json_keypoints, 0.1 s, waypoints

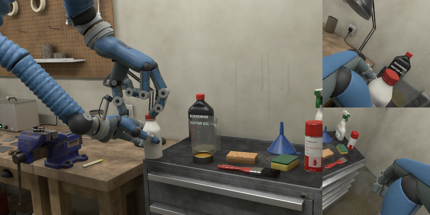R 620 -255 291, 0 1 -100, 34 -94 -1, 69, tips 26 28 197, 42 123 200, 11 123 199, -19 65 106. L 911 -86 112, 59 -65 -47, -74 -68 1, 63, tips 27 -29 198, 36 -117 200, 7 -118 199, -22 -112 193. Camera -217 -908 490, 81 55 -19, 55 -83 -6
{"right": {"points": [619.8, -256.5, 410.6, 605.2, -212.9, 291.1, 635.3, -297.0, 290.1], "thumb": [26.0, 27.5, 197.5], "index": [41.7, 122.7, 199.7], "middle": [10.7, 122.8, 199.4], "ring": [-18.6, 64.7, 106.0]}, "left": {"points": [839.4, -7.5, 168.4, 880.3, -113.5, 112.0, 941.0, -57.6, 111.2], "thumb": [27.5, -28.9, 198.0], "index": [36.2, -116.9, 199.5], "middle": [7.2, -117.8, 199.4], "ring": [-21.9, -112.3, 193.4]}}

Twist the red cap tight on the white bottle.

{"right": {"points": [619.7, -258.9, 412.1, 604.8, -216.2, 292.3, 635.1, -300.6, 292.0], "thumb": [26.1, 27.3, 197.5], "index": [41.7, 123.0, 199.0], "ring": [-18.6, 64.5, 105.8]}, "left": {"points": [868.4, -15.2, 168.6, 920.8, -113.3, 112.1, 968.3, -64.4, 112.2], "thumb": [27.2, -63.9, 190.0], "index": [36.6, -98.4, 196.3], "middle": [7.3, -108.0, 197.1], "ring": [-21.2, -108.2, 192.8]}}
